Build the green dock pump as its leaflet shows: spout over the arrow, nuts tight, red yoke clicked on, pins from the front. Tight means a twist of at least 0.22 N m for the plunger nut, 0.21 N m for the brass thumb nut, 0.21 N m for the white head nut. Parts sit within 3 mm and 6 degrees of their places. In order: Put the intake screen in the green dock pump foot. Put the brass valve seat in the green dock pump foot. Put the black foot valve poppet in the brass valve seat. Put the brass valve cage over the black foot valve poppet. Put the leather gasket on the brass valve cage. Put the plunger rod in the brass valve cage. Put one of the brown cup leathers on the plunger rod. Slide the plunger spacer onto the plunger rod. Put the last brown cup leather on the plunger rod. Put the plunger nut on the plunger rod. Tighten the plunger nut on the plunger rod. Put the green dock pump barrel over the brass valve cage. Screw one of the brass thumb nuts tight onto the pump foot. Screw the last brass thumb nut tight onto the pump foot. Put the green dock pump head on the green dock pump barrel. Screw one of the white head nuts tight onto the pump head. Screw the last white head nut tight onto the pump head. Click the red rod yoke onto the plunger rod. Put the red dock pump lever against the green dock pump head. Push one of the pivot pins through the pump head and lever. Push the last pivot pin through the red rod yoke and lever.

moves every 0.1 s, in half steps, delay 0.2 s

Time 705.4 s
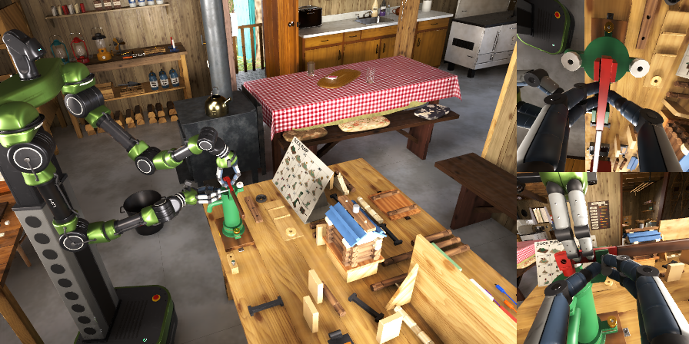C533 R439718560598501519519500402004t500489645i512509646m488512646e304724511 L451716571497600496595504530006t500512645i512489646m488489645e362696596

hold
hold
R501498502
hold
hold
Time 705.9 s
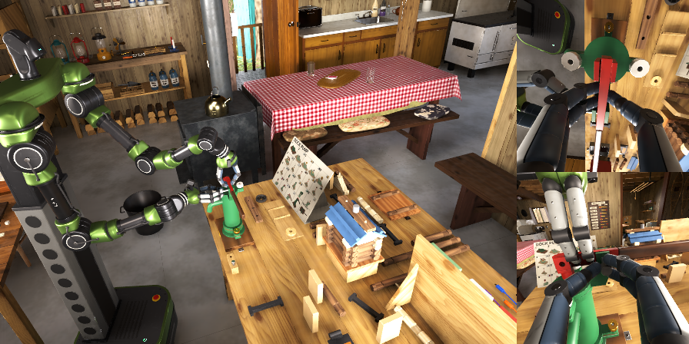C533 R441718561598501519519500402004t500489645i512509646m488512646e306724511 L451716571497600496595504530006t500512645i512489646m488489645e362696596

R501498502 Lt500488495i500512494m500512495
R505498502 Lt500499500i500501500m500501500
R510498505 Lt500502500i500499500m500499500
R513500506 L498500501t500503500i500498500m500498500
R513500506 Lt500504499i500497499m500497499
R513498506 Lt500507500i500493500m500493500
R513498506 Li500493500m500492500
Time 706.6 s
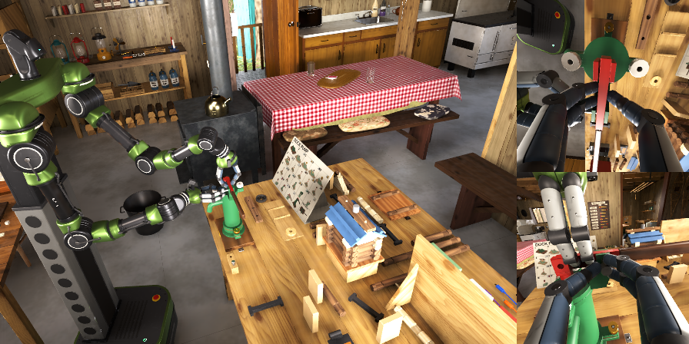C533 R443718561598501519519500402004t500489645i512509646m488512646e308724512 L451716572497600496595504530012t500514645i512486647m488486646e362696596

R513496506i500497499m500490496 Lt500505501i500495500m500491501
R512498504t500508496i500495498m500489495 Li500498500m500490502
Rt500509496i500494498m500488495 Lm500488503
Rt500510496i500492497m500487494 Lm500487503
R498498501 L498498501m500486504
